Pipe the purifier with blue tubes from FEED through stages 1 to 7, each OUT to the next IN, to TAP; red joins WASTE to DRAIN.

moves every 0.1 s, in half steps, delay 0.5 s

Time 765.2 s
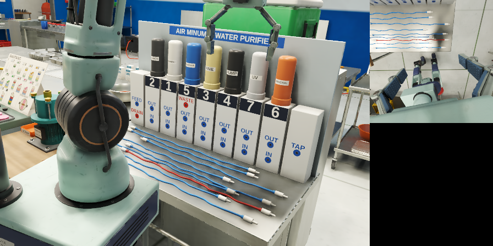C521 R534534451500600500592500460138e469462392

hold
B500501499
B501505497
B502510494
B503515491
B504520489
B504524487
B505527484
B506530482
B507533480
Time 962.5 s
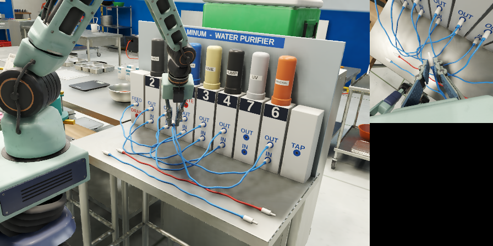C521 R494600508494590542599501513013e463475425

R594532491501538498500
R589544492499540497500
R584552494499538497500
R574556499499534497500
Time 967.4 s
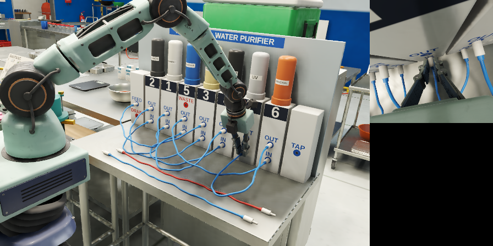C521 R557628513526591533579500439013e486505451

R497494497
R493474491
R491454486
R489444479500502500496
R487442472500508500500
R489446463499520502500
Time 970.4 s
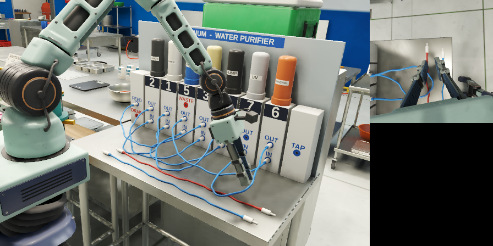C521 R546615443539591483459501409022e461486463

hold
hold
hold
R502518501
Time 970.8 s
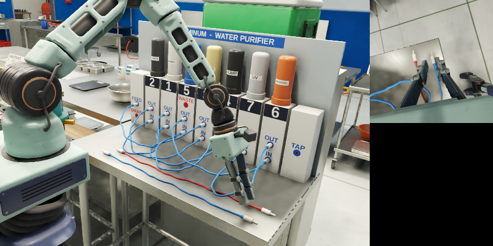C521 R545625433534590474439500421022e466494468

R504534500
R505538498500502500500
R506530496
R503524497
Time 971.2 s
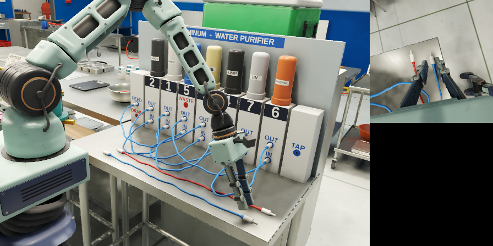C521 R545627433534590474439500421022e468496468

R501520496
R503512499
hold
hold
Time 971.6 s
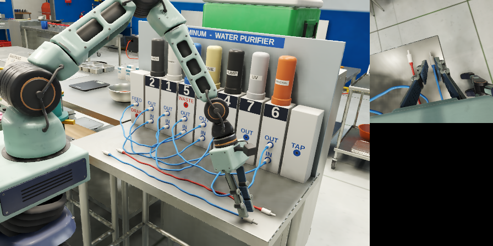C521 R546634432534590474438500421022e472500469

R500500500500500500477
hold
hold
hold
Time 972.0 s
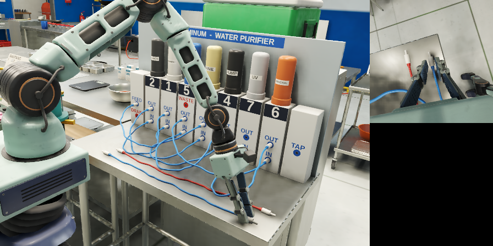C521 R547637432534590474438500421022e474503468

hold
hold
hold
hold
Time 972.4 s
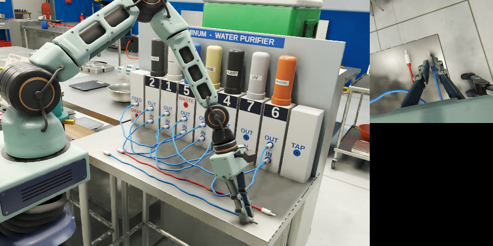C521 R547637432534590474438500421014e474503468

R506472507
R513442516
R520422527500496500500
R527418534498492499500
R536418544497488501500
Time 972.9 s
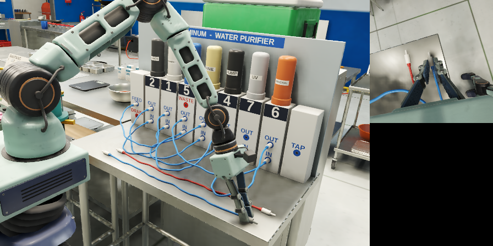C521 R547637432534590474438500421013e474503468

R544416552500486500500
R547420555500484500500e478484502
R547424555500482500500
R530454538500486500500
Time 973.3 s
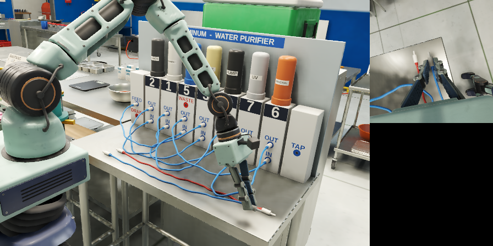C521 R549627435534590475439501421014e469498469

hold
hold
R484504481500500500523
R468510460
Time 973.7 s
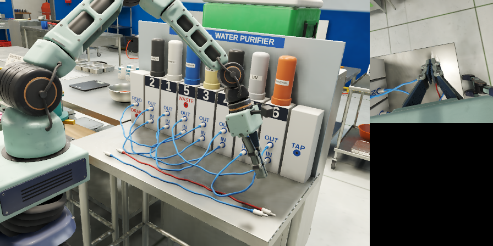C521 R558609445536590478448500415000e463493470

R464538454500502500500
R470570462
R480588475
R491584486
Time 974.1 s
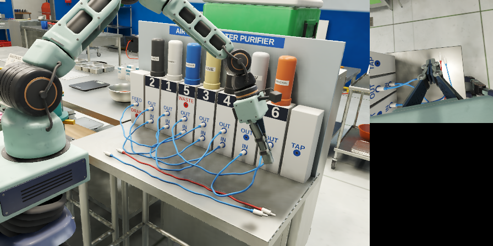C521 R562603450538590480453500412000e462492470

R496568494
R496552499
R498526499
hold
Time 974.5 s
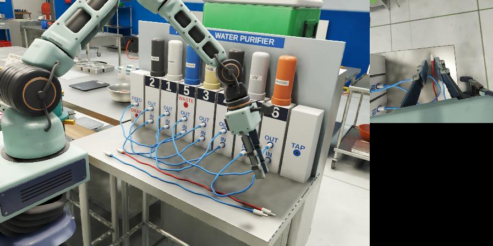C521 R555611442537591479452500412023e463490467

R500500500
hold
R502502501
R506516496
